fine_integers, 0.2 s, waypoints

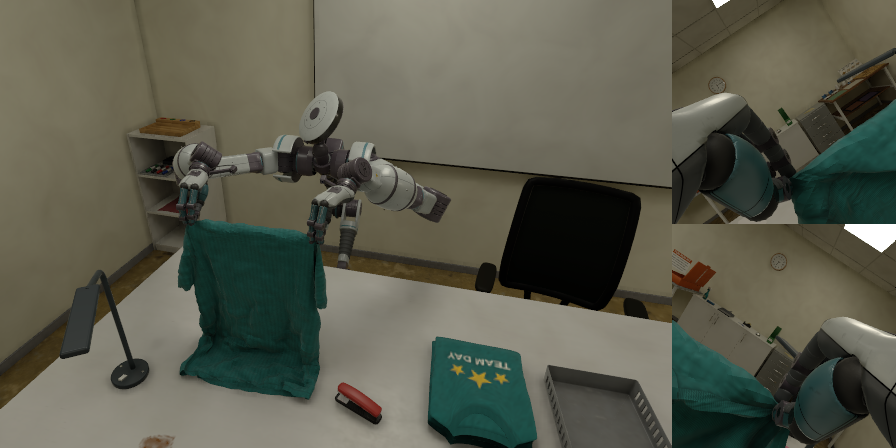R 966 -165 458, 55 10 -83, 82 14 55, 0, tips 22 53 151, 27 72 155, 6 65 153. L 965 233 460, 55 -9 -83, -82 14 -55, 0, tips 21 -56 150, 29 -71 155, 6 -61 152. Base. Camera 1899 529 1051, -85 -22 -49, -26 97 1
96644,-16470,45800,17320,20653,6257,0,2214,5336,15111,2683,7188,15458,601,6513,15265,96487,23275,45958,-17398,20569,-6177,0,2074,-5569,14973,2949,-7125,15480,622,-6129,15161,0,0,0

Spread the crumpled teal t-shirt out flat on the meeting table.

93631,-16399,42374,17449,21009,5936,0,2510,7951,13894,2877,4930,14545,665,5756,14876,93467,23263,42533,-17532,20955,-5738,0,2507,-7857,13878,2888,-4836,14477,665,-5588,14875,0,-2,0
